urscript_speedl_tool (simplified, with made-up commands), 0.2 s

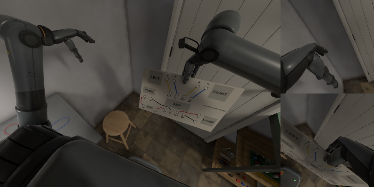R 214 302 335, -11 95 -30, 31 32 90, 0, tips 17 42 122, 24 55 124, 6 55 124, -13 55 119. L -275 220 471, 29 89 34, -31 43 -85, 96, tips 17 13 122, 29 -106 123, 6 -107 125, -18 -107 121. Base. Head 20 50. Camera 1451, 0 77 64, 100 0 0

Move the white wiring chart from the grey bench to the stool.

right: speedl(in_tool([0.000, 0.000, 0.000, 0.00, 0.00, 0.00]), a=5)
right: rq_move(255)
right: set_thumb([0.000, 0.000, 0.000])
right: set_index([0.000, 0.000, 0.000])
right: set_middle([0.000, 0.000, 0.000])
right: set_ring([0.000, 0.000, 0.000])
left: speedl(in_tool([0.000, 0.000, 0.000, 0.00, 0.00, 0.00]), a=5)
left: rq_move(0)
left: set_thumb([0.000, 0.000, 0.000])
left: set_index([0.000, 0.000, 0.000])
left: set_middle([0.000, 0.000, 0.000])
left: set_ring([0.000, 0.000, 0.000])
set_base([0.000, 0.000, 0.59])
set_head([0.00, 0.00])
